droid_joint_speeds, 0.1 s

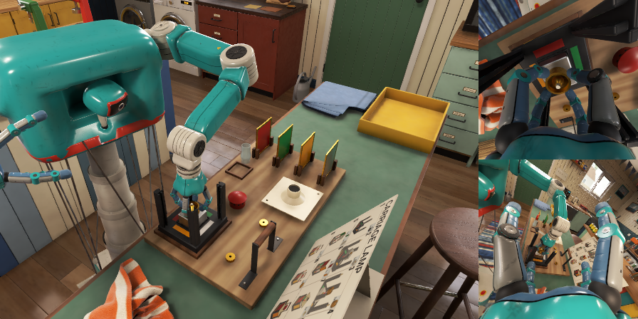R joints 35 44 5 103 128 -80 62, 416 -215 1273, -4 100 -7, 97 2 -26, 126, tips 0 -73 123, 72 0 123, 0 72 123, -72 0 123. L joints 89 28 -90 85 -83 75 -161, 445 59 974, -7 3 -100, -59 80 7, 39, tips 0 27 123, 27 0 123, 0 -26 123, -26 0 123. Torso joints 531. Camera 1014 -299 1628, -59 54 -60, 67 74 2

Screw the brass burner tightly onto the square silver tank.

[-0.03, -0.01, 0.00, 0.00, -0.01, -0.01, -0.03, 0.00, 0.000, 0.000, 0.000, 0.000, 0.000, 0.000, 0.000, 0.000, 0.000, 0.000, 0.000, 0.000, 0.07, 0.06, -0.19, -0.02, 0.18, -0.29, 2.05, 0.65, 0.000, 0.000, 0.000, 0.000, 0.000, 0.000, 0.000, 0.000, 0.000, -0.012, 0.000, -0.001, 0.012]
